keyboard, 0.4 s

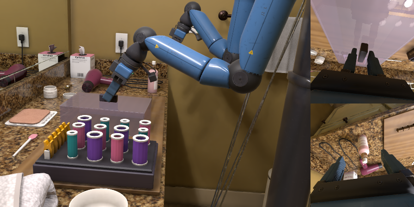R 83 203 1483, -39 92 6, -16 0 -99, 94. L -137 285 995, -50 86 6, -12 0 -99, 30. Base. Camera 399, 2 29 96, 100 -6 0

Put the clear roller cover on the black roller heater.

L> d1 x21
